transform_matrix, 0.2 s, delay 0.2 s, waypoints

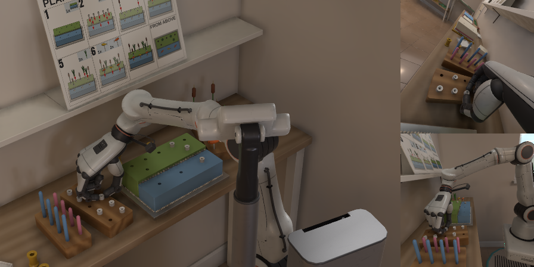R 497 307 39, -1 4 -100, -1 100 4, 1, tips 24 49 154, 26 82 156, 9 62 104, -14 57 93, -30 56 84. Base. Camera -924 670 1292, 74 -35 -58, -43 -90 0
matrix: -1.000 -0.011 -0.007 0.497 -0.011 0.999 0.036 0.307 0.007 0.036 -0.999 0.039; gripper: 0.001; thumb: 0.024 0.049 0.154; index: 0.026 0.082 0.156; middle: 0.009 0.062 0.104; ring: -0.014 0.057 0.093; little: -0.030 0.056 0.084
base: 0.000 0.000 0.000

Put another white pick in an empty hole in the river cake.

matrix: -1.000 -0.011 -0.007 0.497 -0.012 0.999 0.036 0.307 0.006 0.036 -0.999 0.041; gripper: 0.000; thumb: 0.025 0.056 0.151; index: 0.027 0.075 0.153; middle: 0.009 0.062 0.097; ring: -0.014 0.058 0.086; little: -0.029 0.057 0.078
